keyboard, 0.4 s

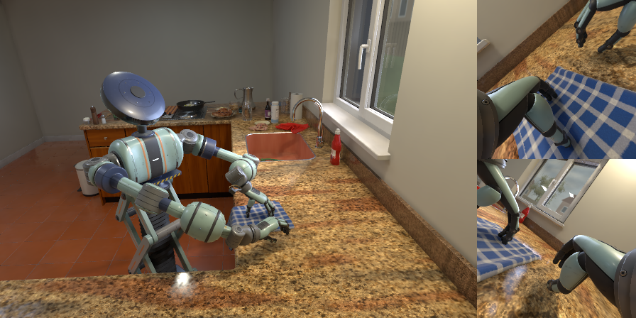R 130 726 940, 52 79 32, 66 -61 43, 36, tips 15 22 124, 21 73 125, 4 72 125, -12 73 121. L 66 755 1111, 1 100 0, -99 1 16, 86, tips 13 4 125, 21 -95 125, 4 -97 125, -12 -91 122. Camera 771, -1 39 92, 100 3 0

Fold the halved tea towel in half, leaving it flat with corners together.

L> a26 r3 s5 q6 x1
